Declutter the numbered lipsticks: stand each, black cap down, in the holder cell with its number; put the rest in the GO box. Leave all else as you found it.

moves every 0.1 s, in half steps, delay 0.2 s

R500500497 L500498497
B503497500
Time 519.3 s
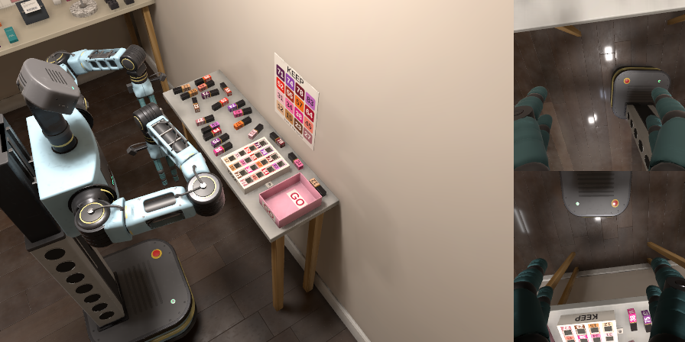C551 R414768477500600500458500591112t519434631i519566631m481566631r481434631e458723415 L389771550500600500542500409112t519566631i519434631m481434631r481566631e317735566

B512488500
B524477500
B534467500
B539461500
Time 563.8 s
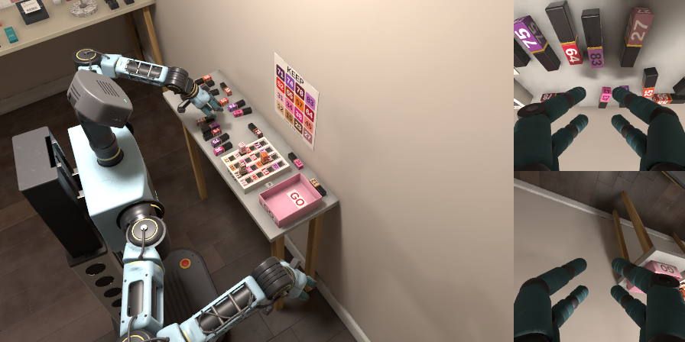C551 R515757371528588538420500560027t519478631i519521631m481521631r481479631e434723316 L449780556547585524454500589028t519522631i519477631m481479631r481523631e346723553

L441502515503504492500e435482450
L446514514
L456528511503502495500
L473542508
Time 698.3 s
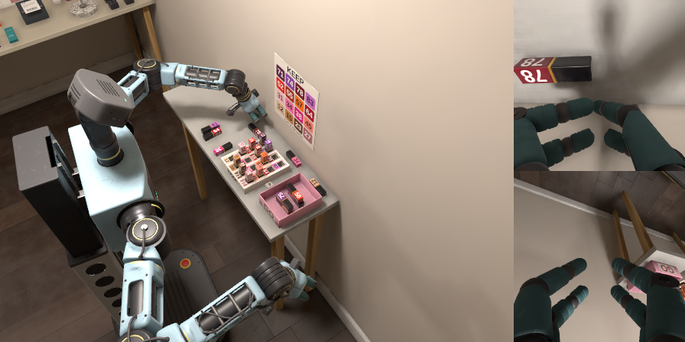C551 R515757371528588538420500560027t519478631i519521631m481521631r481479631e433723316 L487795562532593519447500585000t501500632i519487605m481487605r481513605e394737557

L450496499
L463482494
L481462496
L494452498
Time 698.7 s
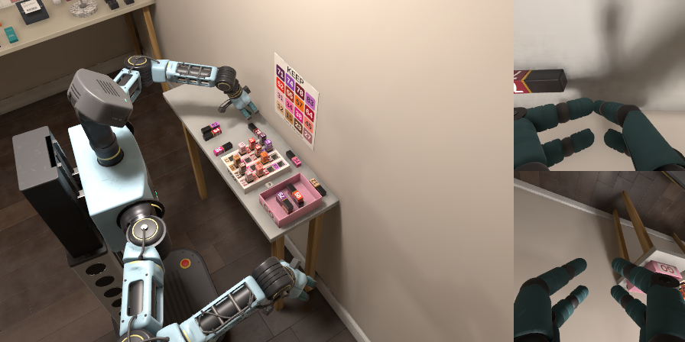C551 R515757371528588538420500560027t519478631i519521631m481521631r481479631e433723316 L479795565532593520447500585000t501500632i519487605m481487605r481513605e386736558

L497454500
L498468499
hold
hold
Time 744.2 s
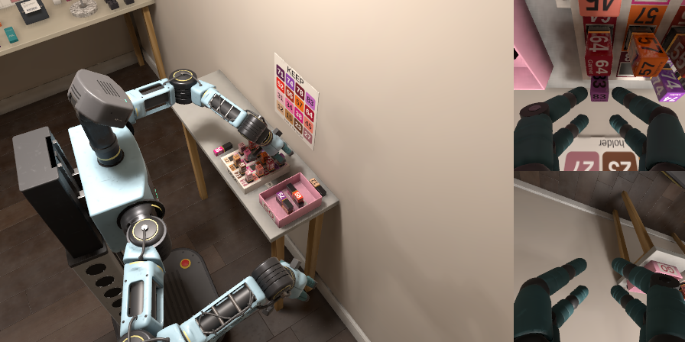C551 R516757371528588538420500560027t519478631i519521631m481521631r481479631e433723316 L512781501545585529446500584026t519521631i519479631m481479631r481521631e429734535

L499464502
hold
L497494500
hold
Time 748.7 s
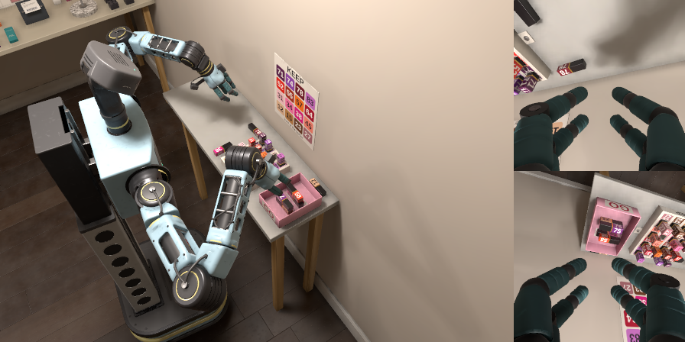C551 R502740440535587536427501568027t519478631i519521631m481521631r481479631e460721351 L462763561549586511477500597026t519521631i519479631m481479631r481521631e370726587

R428528645505510496500 L382480606500526503500e369492435
R423530641505510496500 L383480604500526503500e394500435
R421528640505510496500 L388482600500524503500
R416528637505508496500 L404484584500522503500
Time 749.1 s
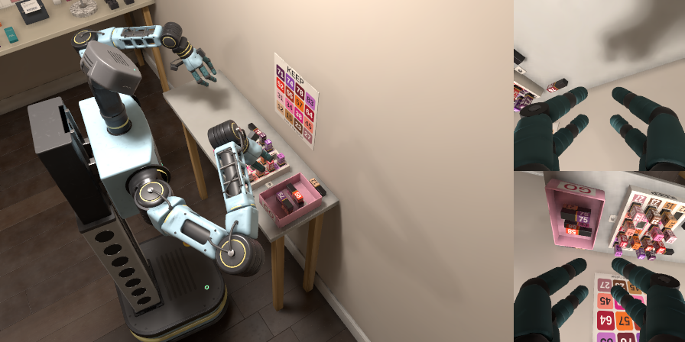C551 R491745465538585536431501572027t519478631i519521631m481521631r481479631e482721370 L442759579548587503493500600026t519521631i519479631m481479631r481521631e342722577

R412528633504508498500 L424488567500518503500
R407530630504508498500 L455492540
R402532627505510496500 L479496517
R401536624505510496500
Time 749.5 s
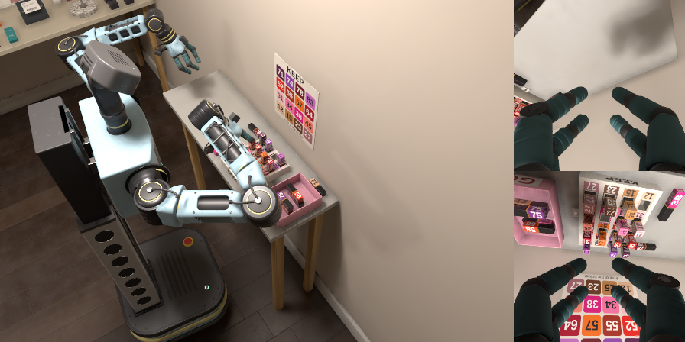C551 R477749489542584535435501576027t519478631i519521631m481521631r481479631e494719402 L427757593548588497506500600026t519521631i519479631m481479631r481521631e331722569

R402544619505508496500e450476665
R413568607505506496500e444484639
R425596589504506498500e444504615
R446624563504504498500e456536584 L500498497
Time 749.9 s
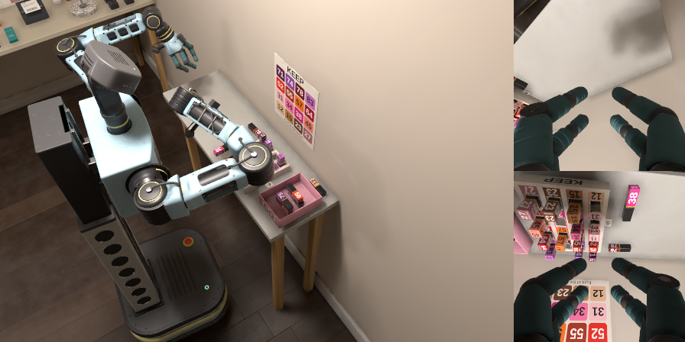C551 R461756510546582534440501580027t519478631i519521631m481521631r481479631e491717434 L426757595547588497507500600026t519521631i519479631m481479631r481521631e330722568

R466638538
R483628517
R494604505
R498566499
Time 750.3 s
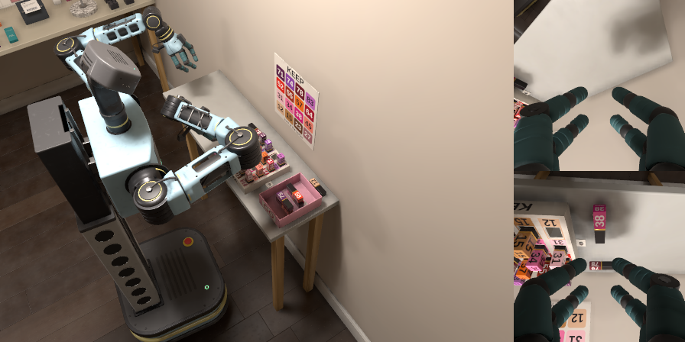C551 R453773521548581533442501582027t519478631i519521631m481521631r481479631e482720451 L425757595547588497507500600026t519521631i519479631m481479631r481521631e330722568

hold
hold
hold
hold
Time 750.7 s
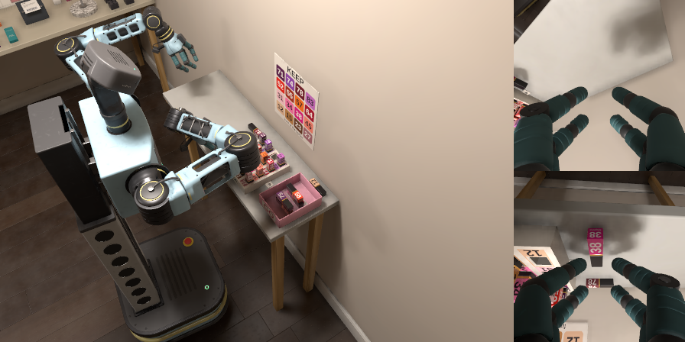C551 R452787522548581534442500581027t519478631i519521631m481521631r481479631e481726453 L426757595547588497507500600026t519521631i519479631m481479631r481521631e330723568

hold
hold
R501500496 L501498496
R502500494 L500498493
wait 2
L500498497
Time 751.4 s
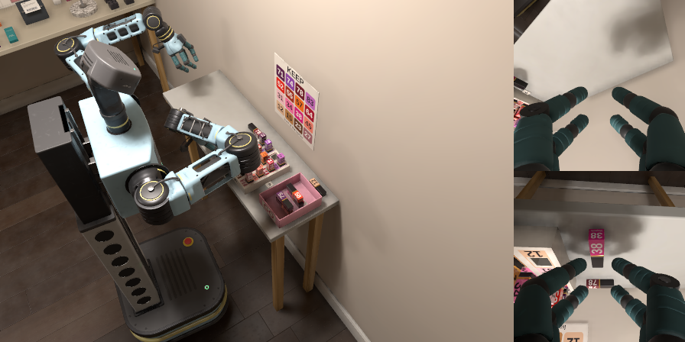C551 R452787521548581534442500581027t519478631i519521631m481521631r481479631e481726452 L426757594547588497507500600026t519521631i519479631m481479631r481521631e330722568

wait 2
R500518497
R500536497
R500550497
R501548498
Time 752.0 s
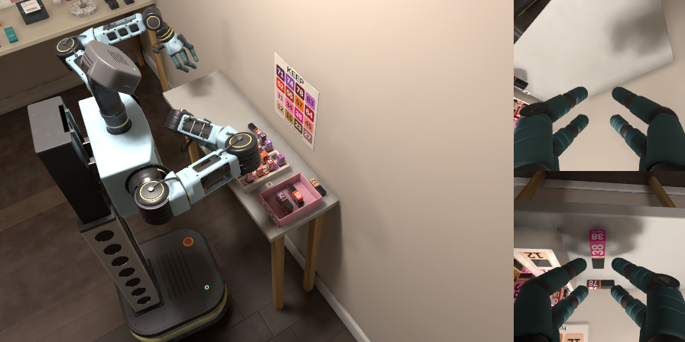C551 R452789521548581534442500581027t519478631i519521631m481521631r481479631e481726452 L426757594547588497507500600026t519521631i519479631m481479631r481521631e330722568

R501532498
R500516497
hold
hold
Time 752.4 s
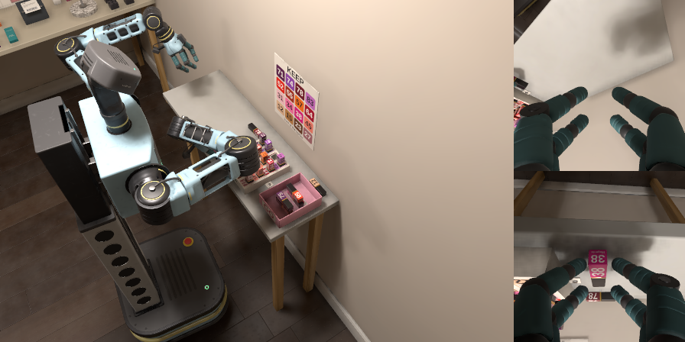C551 R453796521548581534442500581027t519478631i519521631m481521631r481479631e481730453 L426757594547588497507500600026t519521631i519479631m481479631r481521631e330722568

hold
Rt500505500i500494500m500494500r500506500
hold
Rt500505500
Rt500501500i500497499m500497499r500503499
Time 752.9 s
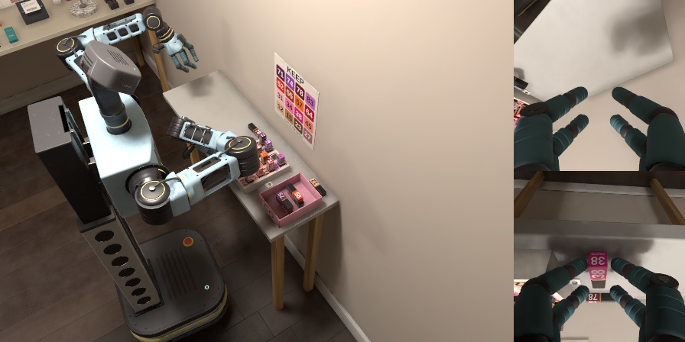C551 R453797521548581534442500581022t519481631i519519631m481519631r481481631e481731453 L426757594547588497507500600026t519521631i519479631m481479631r481521631e330722568

hold
Rt500501499
hold
hold
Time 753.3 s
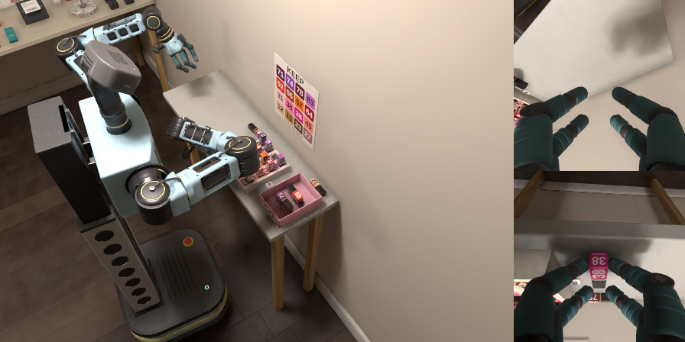C551 R453797521548581534442500581018t519482631i519516631m481515631r481485631e481731453 L426757594547588497507500600026t519521631i519479631m481479631r481521631e330722568

Rt500501500
hold
R500494497
R500468497501500498500
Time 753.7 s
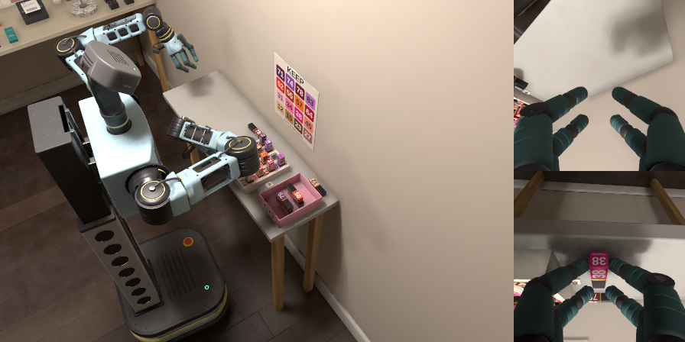C551 R453797521548581534442500581018t519483631i519517631m481515631r481485631e481731453 L426757594547588497507500600026t519521631i519479631m481479631r481521631e330722568

R498434499502500497500e503466500
R498398499503500495500e505448496 Le500500500
R501378496503496495500e508440489
R515376486501480498500e527436455
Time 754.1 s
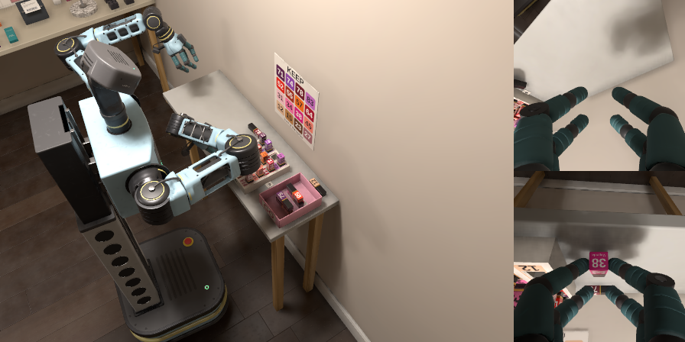C551 R453790521548580535442500581018t519483631i519517631m481515631r481485631e481728453 L426757594547588497507500600026t519521631i519479631m481479631r481521631e330722568

R532384476500458500500e547444416
R550404464496438502500
R560426459495426504500
R563448456491420506500
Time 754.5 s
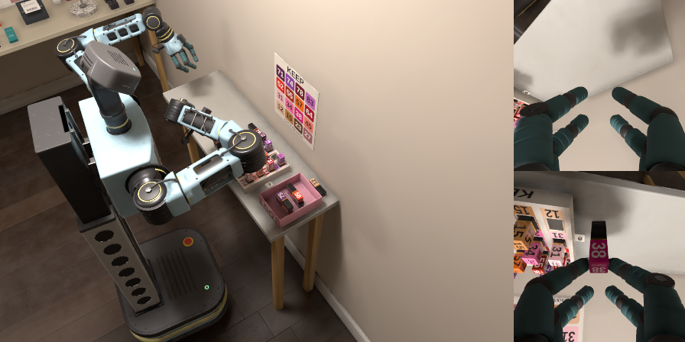C551 R455770519543580542430500572018t519483631i519517631m481515631r481485631e485718446 L426757594547588497507500600026t519521631i519479631m481479631r481521631e330723568

R563458456491418506500
R561466458490418503500 L498498499
R560470456489416502500
R561476455490416500500i500499500
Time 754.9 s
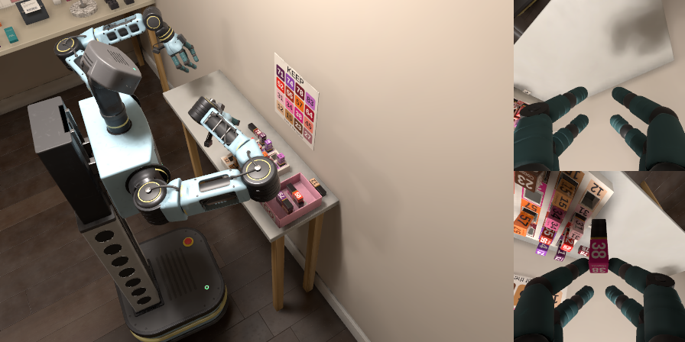C551 R465761512518583552406500533018t519483631i519517631m481515631r481485631e494716421 L426757594547588497507500600026t519521631i519479631m481479631r481521631e330722568

R561480455488416499500
R559492454490416498500
R557506454490420498500
R545528460492434497500
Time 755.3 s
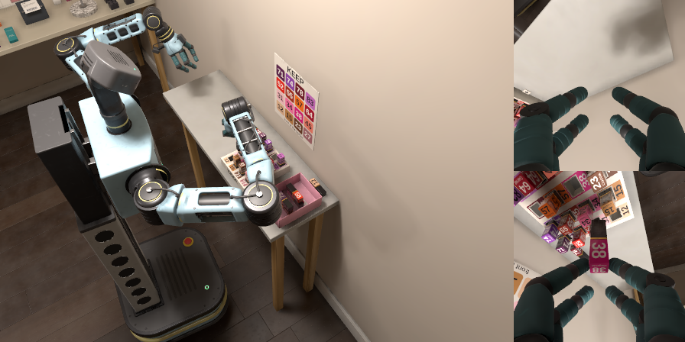C551 R475757505492587549401500485018t519483631i519517631m481515631r481485631e495719404 L426757594547588497507500600026t519521631i519479631m481479631r481521631e330722568

R532544471495452497500
R517540483498472496500
hold
hold
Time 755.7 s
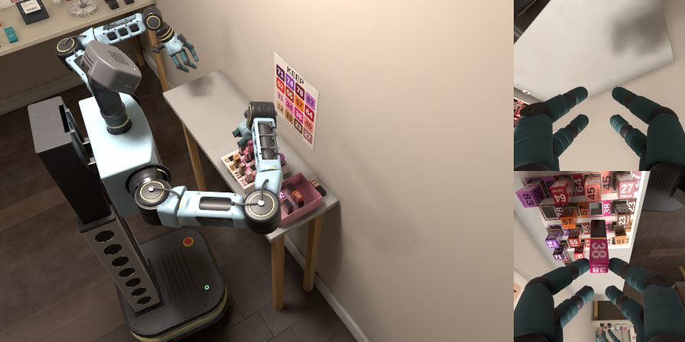C551 R483762499477589540413499450018t519483631i519517631m481515631r481485631e495724401 L426757594547588497507500600026t519521631i519479631m481479631r481521631e330722568

hold
hold
R497516505499498502500
R493534510e502508511
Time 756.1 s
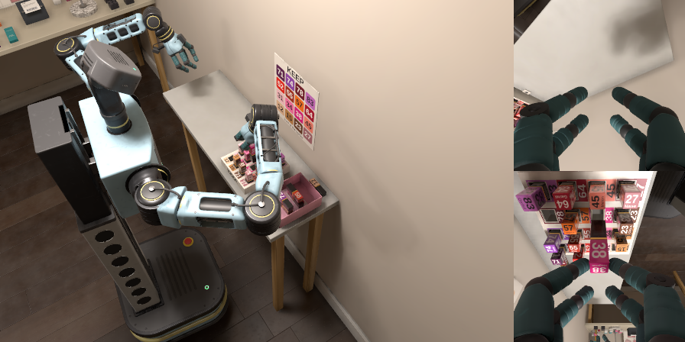C551 R483763498476589539415500447018t519483631i519517631m481515631r481485631e495725401 L426757594547588497507500600026t519521631i519479631m481479631r481521631e330722568

R494546508
R497548505
R500544500
R501542496
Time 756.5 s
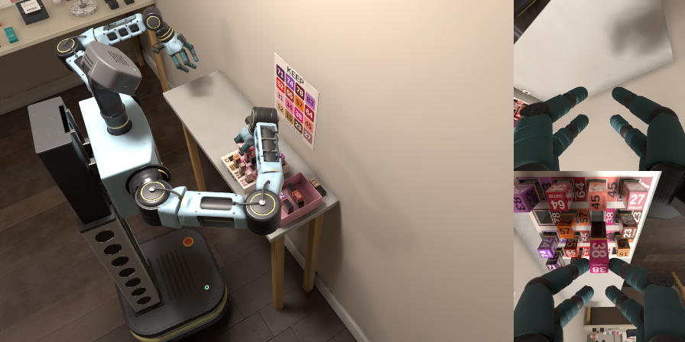C551 R482769500475589538416499446018t519483631i519517631m481515631r481485631e495726403 L426757594547588497507500600026t519521631i519479631m481479631r481521631e330723568

R502540494500500500500
R501540491
R501538491
R502536494
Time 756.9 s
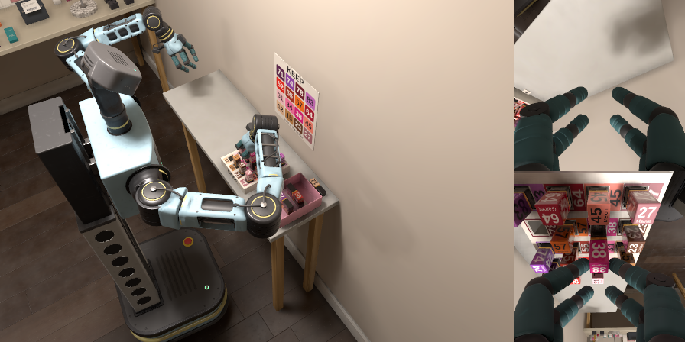C551 R483776500475589538416499446018t519483631i519517631m481515631r481485631e495730402 L426757594547588497507500600026t519521631i519479631m481479631r481521631e330723568

R501524496
hold
hold
hold
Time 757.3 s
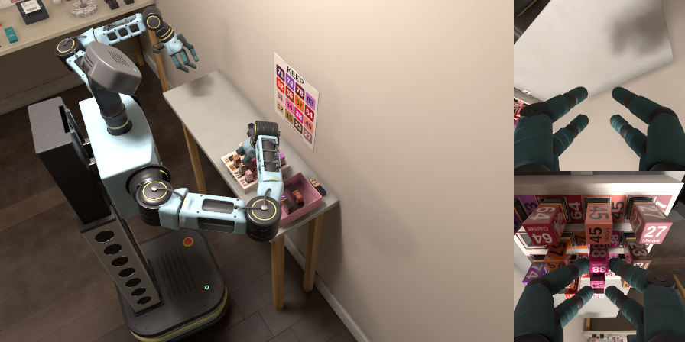C551 R483782499475589538416499446018t519483631i519517631m481515631r481485631e494733402 L426757594547588497507500600026t519521631i519479631m481479631r481521631e330723568

hold
Ri500499500
Rt500499500i500501500m500501500r500499500
Rt500496500i500503500m500504500r500496500
Rt500496500i500504500
Rm500504500r500496500
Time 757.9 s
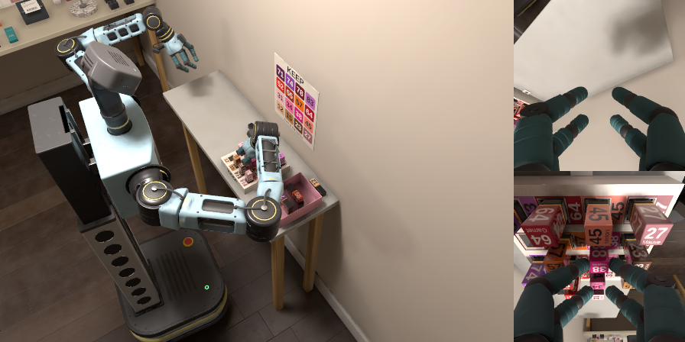C551 R483782499475589538416499446019t519483631i519517632m481515631r481485631e494733402 L426757594547588497507500600026t519521631i519479631m481479631r481521631e330723568

Rm500503500r500497500
hold
R500496497
R500482497
R500466497
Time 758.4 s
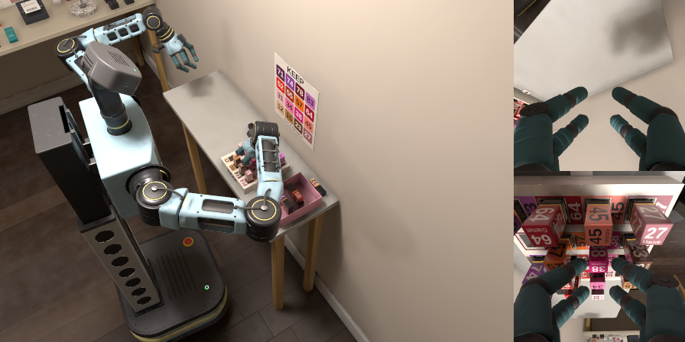C551 R483782499475589538416499446026t519479631i519521632m481520631r481480631e494733402 L426757594547588497507500600026t519521631i519479631m481479631r481521631e330723568

R498454499e502476504
R498452499
R498464499
Rr500499501
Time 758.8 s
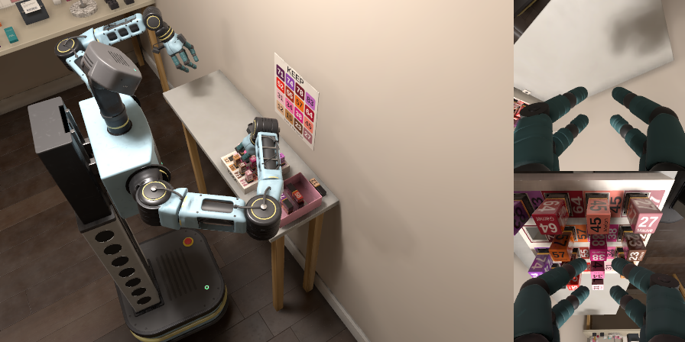C551 R483777499475589538416499446026t519479631i519521632m481520631r481480631e494731402 L426757594547588497507500600026t519521631i519479631m481479631r481521631e330723568

hold
Rm500501500r500499500
hold
R502500497500502500500t500495500i500506500m500506501r500494500
R519500491498514499500t500483500i500518499m500518500r500482500
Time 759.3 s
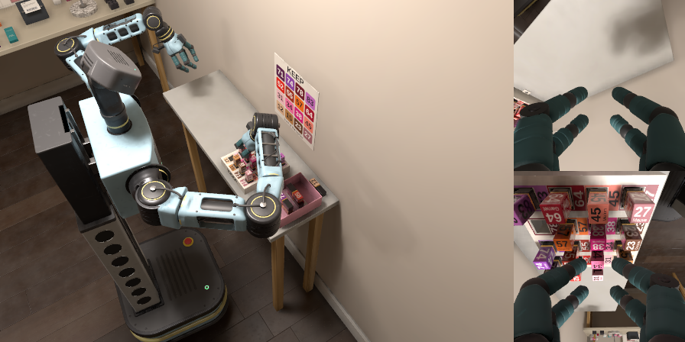C551 R483774499475589538416499446026t519479631i519521632m481521631r481479631e495729402 L426757594547588497507500600026t519521631i519479631m481479631r481521631e330723568

R541502483497532498500t500473500i500527499m500527500r500473500
R567504474495552497500
R586504468492568497500
R596506464492576497500
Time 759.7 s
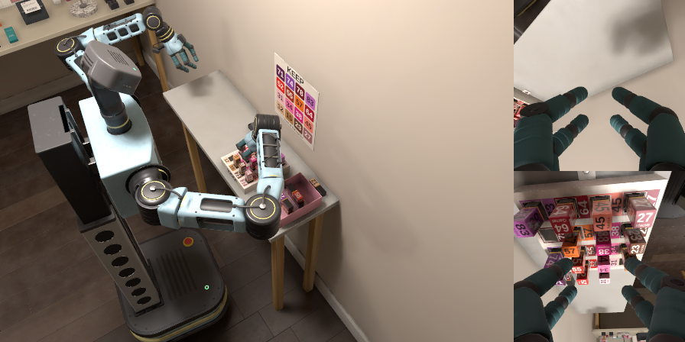C551 R487774498480590539410499456066t519458632i519540631m481540631r481460632e494728401 L426757594547588497507500600026t519521631i519479631m481479631r481521631e330723568

R600504462490580498500t500499500i500502500e496482478
R601506461490580498500e496482485
R604504460491580499500e499484492
R602506459490580500500e500490500
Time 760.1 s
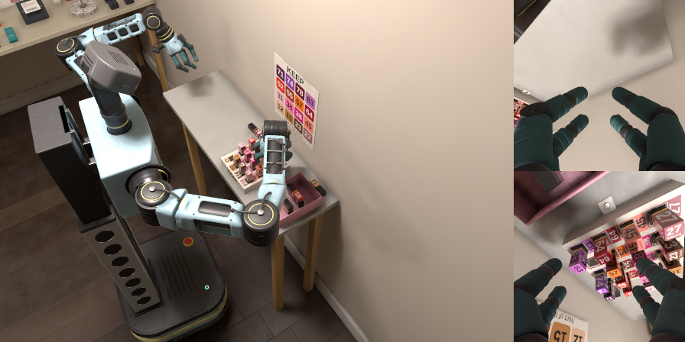C551 R504775492498592539400499498082t519451631i519549631m481548631r481451631e493727395 L426757594547588497507500600026t519521631i519479631m481479631r481521631e330723568

R603506457492580501500e503492510
R601506456490580503500e505492518
R601508456490580503500e506494523
R600520455492580504500e507500529
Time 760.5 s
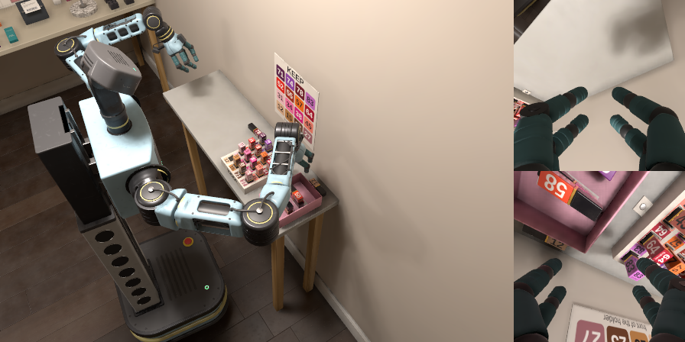C551 R522776485514594531410499544082t519451631i519549631m481549631r481451631e493724394 L426757594547588497507500600026t519521631i519479631m481479631r481521631e330723568

R593534458492574504500
R565552470495554504500
R534560482
R510548492
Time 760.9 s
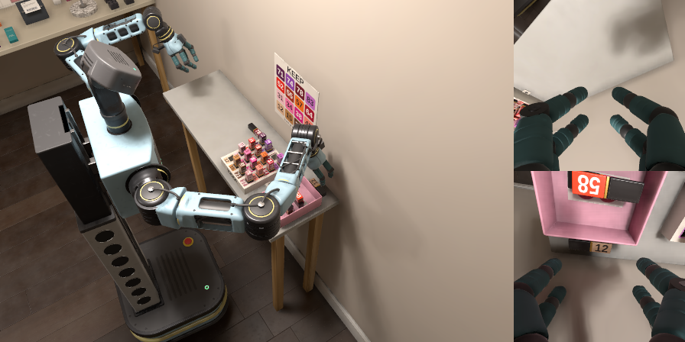C551 R539780478522596518439499579082t519451631i519549631m481549631r481451631e494724398 L426757594547588497507500600026t519521631i519479631m481479631r481521631e330722568

hold
R498508499
hold
hold
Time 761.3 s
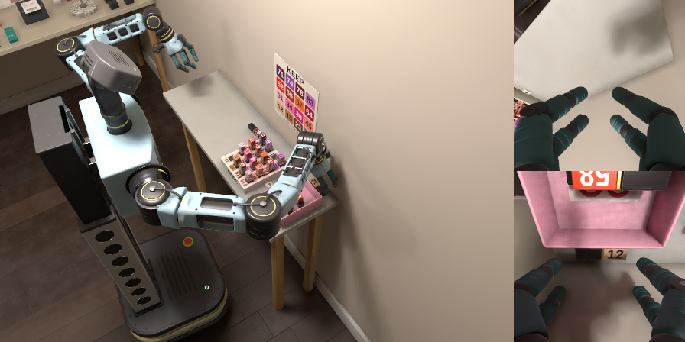C551 R542787477523596515445500584082t519451631i519549631m481549631r481451631e494727400 L426757594547588497507500600026t519521631i519479631m481479631r481521631e330722568

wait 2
R500518503500504500500
R501538506501506498500
R501554506
R502552501
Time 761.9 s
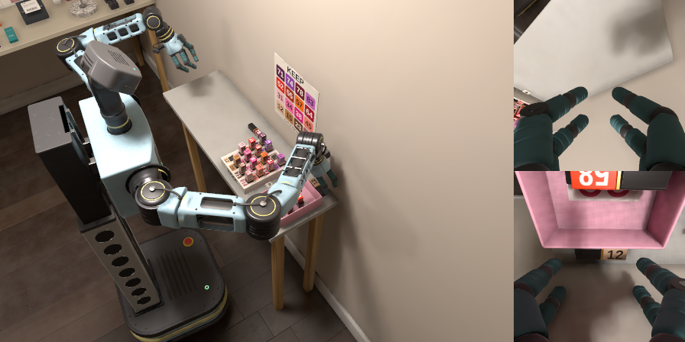C551 R542788477523596515446500584082t519451631i519549631m481549631r481451631e494728401 L426757594547588497507500600026t519521631i519479631m481479631r481521631e330722568

R501536498500502500500
R500518497
hold
hold
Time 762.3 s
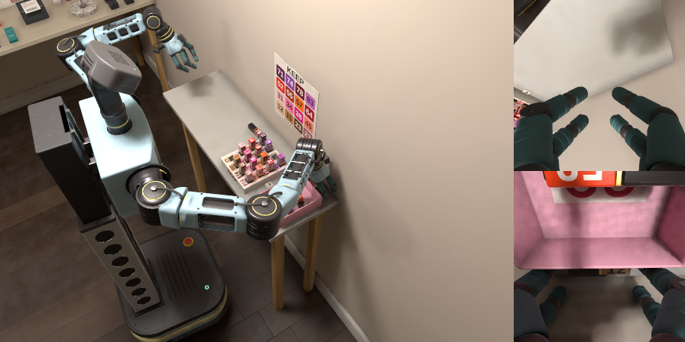C551 R543797478524596515448500585082t519451631i519549631m481549631r481451631e494731402 L426757594547588497507500600026t519521631i519479631m481479631r481521631e330722568

hold
Rt500504500i500494500m500494500r500505500
hold
Rt500504500r500505500
Rt500504500i500497500m500497500r500504500
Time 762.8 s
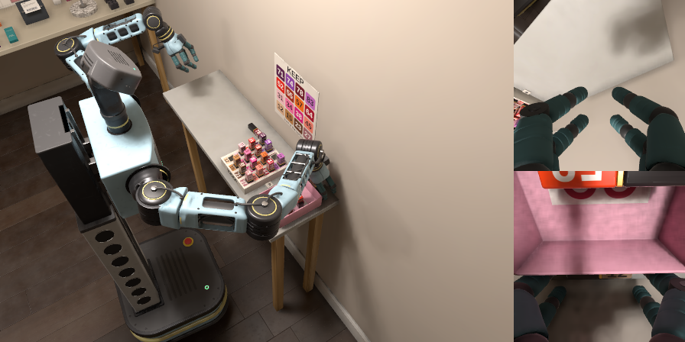C551 R543797478524596514448500585080t519451631i519548631m481548631r481452631e494732403 L426757594547588497507500600026t519521631i519479631m481479631r481521631e330722568

Ri500494500m500494500r500506500
Rt500506500i500490500m500490500r500509500
Ri500490500
Rt500507500i500489500m500492500r500507500
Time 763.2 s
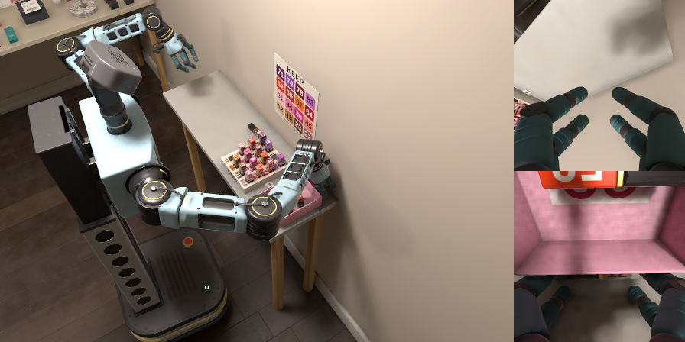C551 R543797478524596514448500585072t519456631i519544631m481542631r481458631e494732403 L426757594547588497507500600026t519521631i519479631m481479631r481521631e330722568

R498482499t500506500i500492500m500498500r500502500
R498454499t500504500i500494500m500501500r500499500e501476496
R487418505500494500500i500495500m500504500r500497500e502460494
R468392514500484500500t500503500i500496500m500504500r500496500
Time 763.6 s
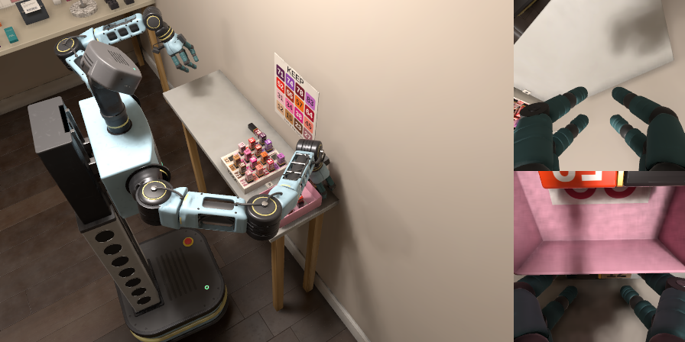C551 R543797478524596514448500585070t519456631i519542631m481533631r481465631e494732403 L426757594547588497507500600026t519521631i519479631m481479631r481521631e330722568

R439390531500470500500t500502500m500504500r500496500
R411408547500456500500i500496500
R387436560500442500500i500497500m500502500r500498500
R373462570499434502500r500498500
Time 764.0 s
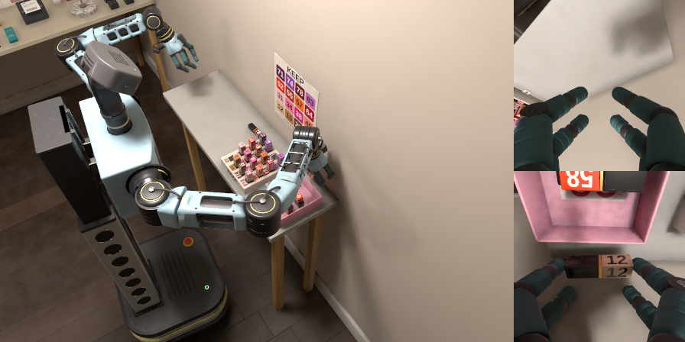C551 R540784479523596516444500583070t519456631i519543631m481536631r481463631e495725401 L426757594547588497507500600026t519521631i519479631m481479631r481521631e330723568

R368478574499432502500t500502500e503488534
R367486578499430502500m500501500
R369488582500428500500
R370490588502426501500t500503500i500496500m500499500r500501500
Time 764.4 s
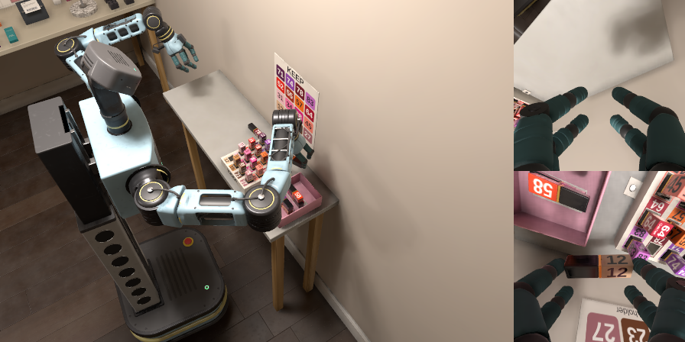C551 R519773492516596523417501556071t519456631i519543631m481538631r481460631e495722404 L426757594547588497507500600026t519521631i519479631m481479631r481521631e330723568

R377490592500424503500t500504500i500495500r500502500
R382488598500424503500m500498500
R387490602502422501500t500503500m500499500e483502608
R393496608502422501500r500499500e473504615
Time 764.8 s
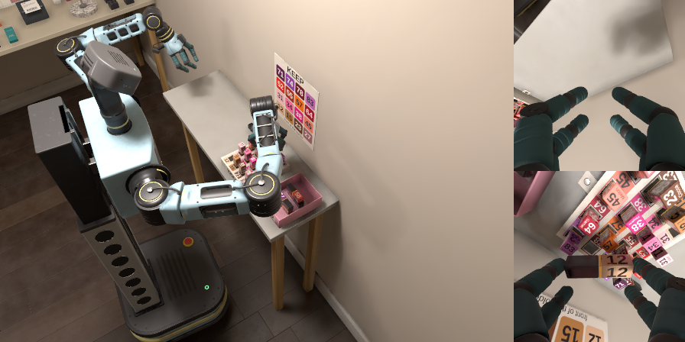C551 R497771507506596527401501517071t519456631i519543631m481538631r481460631e495721415 L426757594547588497507500600026t519521631i519479631m481479631r481521631e330723568

R402520602502426501500t500502500i500496500m500501500e465516612
R413556593502434501500e459534608
R434594571503448500500i500497500m500502500e462550586
R457620548503464500500t500502500r500499500e468562556
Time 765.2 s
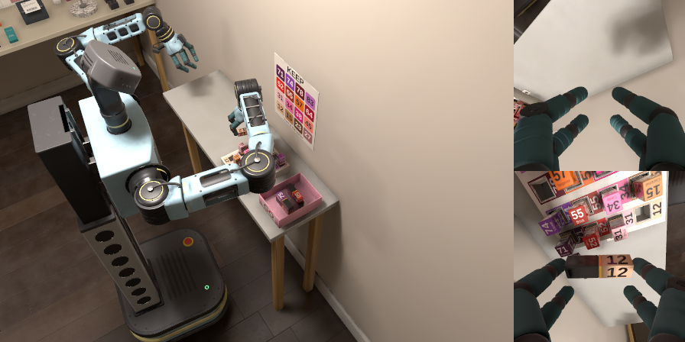C551 R478771525492596526404500472071t519456631i519543631m481537631r481461631e491722434 L426757594547588497507500600026t519521631i519479631m481479631r481521631e330722568

R478622524503480500500e478558531
R490604508
R497572500
R500538497i500496500
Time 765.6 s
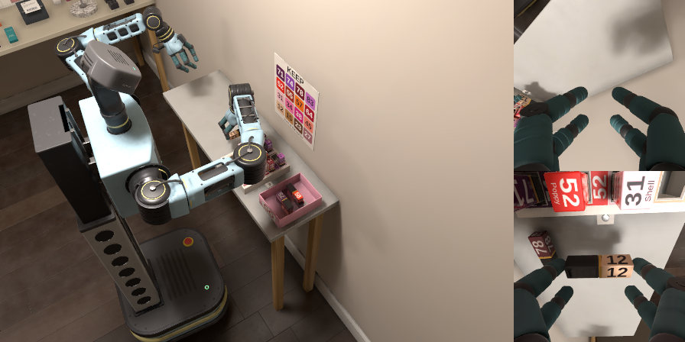C551 R469788535485596523414499448071t519456631i519543631m481539631r481460631e485731446 L426757594547588497507500600026t519521631i519479631m481479631r481521631e330723568

Rm500499500
Rr500501500
hold
hold
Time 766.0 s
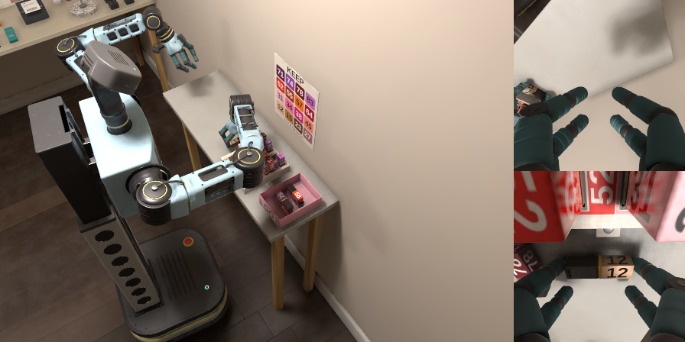C551 R468798535485596523415500447071t519456631i519543631m481539631r481460631e484735446 L426757594547588497507500600026t519521631i519479631m481479631r481521631e330723568

Rt500501500i500498500r500499500
Rt500499500i500499500
Rt500498500i500502500m500503500r500497500
Rt500496500i500504500m500505500r500495500
Rt500494500i500507500m500510500r500492500
Rt500497500i500505500m500509500
hold
